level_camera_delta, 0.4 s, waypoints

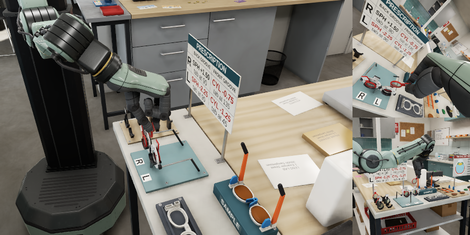R -39 422 576, 16 98 -8, 96 -14 24, 0, tips 20 43 149, 23 61 150, 8 53 78, -13 50 69. Base. Camera 1518, 2 57 82, 100 -3 0

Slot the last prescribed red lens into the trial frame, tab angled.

R506527488504500502501t501508498i500497499m500500500r500500500 B500500500
